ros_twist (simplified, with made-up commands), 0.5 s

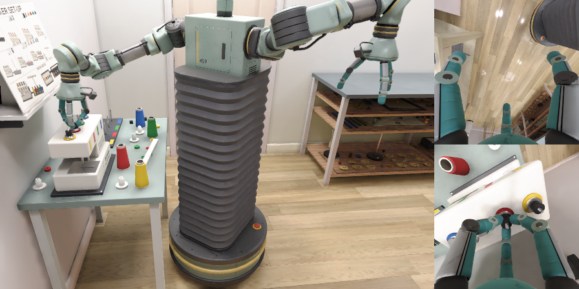R 551 -302 240, 14 1 -99, 95 -28 13, 14, tips 0 -15 146, 13 7 147, -13 7 146. L 164 587 440, 0 0 -100, 0 -100 0, 142, tips 0 82 147, 71 -41 147, -71 -41 147. Base. Camera 1150 662 698, -76 -46 -46, -53 85 3

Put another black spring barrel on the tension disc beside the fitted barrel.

right_twist: {linear: {x: 0.000, y: 0.000, z: 0.000}, angular: {x: 0.00, y: 0.00, z: 0.00}}
right_gripper: {position: 0.025}
right_thumb: {thumb_x: 0.000, thumb_y: -0.029, thumb_z: 0.008}
right_index: {index_x: 0.025, index_y: 0.018, index_z: 0.009}
right_middle: {middle_x: -0.022, middle_y: 0.014, middle_z: 0.006}
left_twist: {linear: {x: 0.000, y: 0.000, z: 0.000}, angular: {x: 0.00, y: 0.00, z: 0.00}}
left_gripper: {position: 0.142}
left_thumb: {thumb_x: 0.000, thumb_y: 0.000, thumb_z: 0.000}
left_index: {index_x: 0.000, index_y: 0.000, index_z: 0.000}
left_middle: {middle_x: 0.000, middle_y: 0.000, middle_z: 0.000}
cmd_vel: {linear: {x: 0.000, y: 0.000}, angular: {z: 0.000}}
